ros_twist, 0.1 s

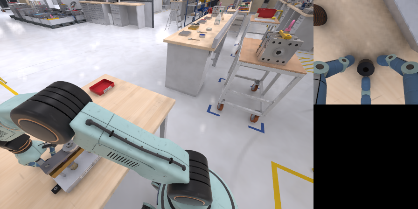R 567 145 876, 1 0 -100, -25 97 0, 46, tips 0 -31 147, 27 16 146, -26 16 147. Base. Head -66 45. Camera 9 135 1467, 29 -65 -70, -92 -40 0

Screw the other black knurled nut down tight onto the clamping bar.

twist: {linear: {x: 0.000, y: 0.000, z: 0.000}, angular: {x: 0.00, y: 0.00, z: 0.00}}
gripper: {position: 0.043}
thumb: {thumb_x: 0.000, thumb_y: 0.035, thumb_z: 0.000}
index: {index_x: -0.025, index_y: -0.016, index_z: 0.000}
middle: {middle_x: 0.025, middle_y: -0.020, middle_z: 0.000}
cmd_vel: {linear: {x: 0.000, y: 0.000}, angular: {z: 0.00}}
head: {pan: 0.00, tilt: 0.00}
